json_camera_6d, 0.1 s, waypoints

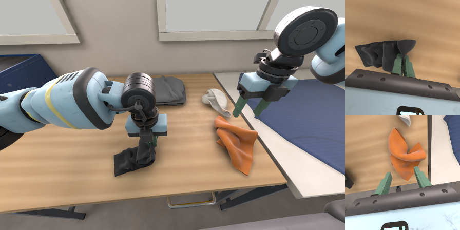R 236 -10 364, -1 70 72, 100 -6 7, 60. L -70 97 404, 1 69 72, 100 -3 2, 7. Base. Head -6 46. Camera 1213, 0 -70 -72
{"right": {"position": [0.236, -0.010, 0.364], "rotation": [-0.096, -0.713, 0.695, 0.995, -0.063, 0.073], "gripper": 0.060}, "left": {"position": [-0.070, 0.097, 0.404], "rotation": [-0.034, -0.720, 0.693, 0.999, -0.029, 0.018], "gripper": 0.007}, "base": [0.000, 0.000, 0.000], "head": [-0.101, 0.797]}

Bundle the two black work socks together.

{"right": {"position": [0.235, -0.009, 0.364], "rotation": [-0.105, -0.711, 0.695, 0.994, -0.075, 0.073], "gripper": 0.060}, "left": {"position": [-0.078, 0.095, 0.398], "rotation": [-0.061, -0.716, 0.695, 0.996, -0.090, -0.006], "gripper": 0.005}, "base": [0.001, 0.000, 0.000], "head": [-0.100, 0.795]}
